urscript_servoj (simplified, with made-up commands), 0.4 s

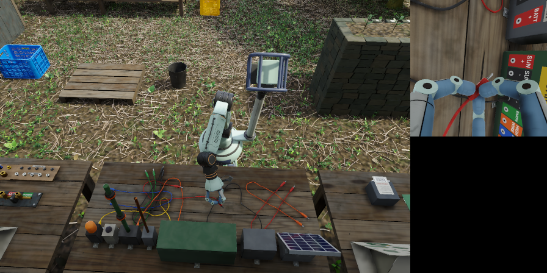R joints 14 1 100 40 43 -17, 567 -27 86, 52 28 -80, 82 -41 39, 9, tips 0 -14 132, 9 4 130, -12 7 132. Torso joints 26. Base. Camera 1261 -80 1359, -67 -2 -74, -3 100 0
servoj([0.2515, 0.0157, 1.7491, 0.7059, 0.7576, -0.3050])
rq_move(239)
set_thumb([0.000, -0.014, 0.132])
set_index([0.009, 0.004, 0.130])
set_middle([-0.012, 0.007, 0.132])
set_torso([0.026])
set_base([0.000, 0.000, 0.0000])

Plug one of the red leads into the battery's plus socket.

servoj([-0.0203, 0.0043, 1.8012, 0.2726, 0.4290, 0.3866])
rq_move(255)
set_thumb([0.000, -0.006, 0.126])
set_index([0.007, 0.003, 0.130])
set_middle([-0.003, -0.003, 0.123])
